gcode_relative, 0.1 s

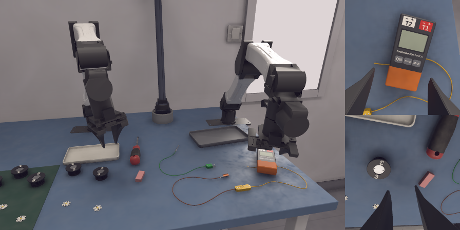R 402 -190 927, 12 18 -98, -44 89 11, 34. L 437 287 889, -15 5 -99, 39 92 -2, 75. Camera 1041 -78 1257, -92 11 -37, 12 99 0

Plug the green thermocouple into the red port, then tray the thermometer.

T1 G91 G1 X0.7 Y14.6 Z-1.6 A1.4 B-1.5 C3.5 S34.1
T2 G91 G1 X1.6 Y-0.5 Z-1.4 A0.0 B0.1 C-0.5 S75.0
